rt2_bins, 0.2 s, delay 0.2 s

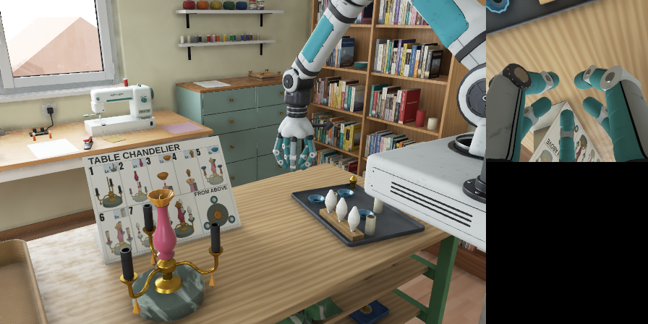R 588 59 208, 0 0 -100, -20 98 0, 40, tips 0 -28 146, 26 -9 146, 16 23 146, -16 23 146, -27 -8 146. Base. Camera -332 748 628, 82 -46 -34, -49 -87 -1

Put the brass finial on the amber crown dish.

0 139 92 119 128 128 128 190 128 128 128 128 128 128 128 128 128 128 128 128 128 128 128 128 128 128
